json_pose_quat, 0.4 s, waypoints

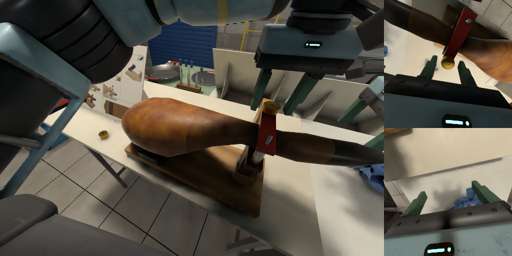R 530 -315 140, -1 0 -100, 98 -18 0, 110. L 462 -79 230, 1 0 -100, 1 100 0, 51. Base. Head 14 45. Camera 220 20 376, 69 17 -70, 25 -97 0
{"right": {"position": [0.530, -0.315, 0.140], "rotation": [0.001, -0.768, -0.640, 0.003], "gripper": 0.110}, "left": {"position": [0.462, -0.079, 0.230], "rotation": [0.003, 0.003, 1.000, 0.002], "gripper": 0.051}, "base": [0.000, 0.000, 0.000], "head": [0.248, 0.779]}

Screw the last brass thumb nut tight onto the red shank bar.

{"right": {"position": [0.530, -0.315, 0.145]}, "left": {"position": [0.460, -0.079, 0.235], "rotation": [0.003, 0.002, 1.000, 0.002]}}
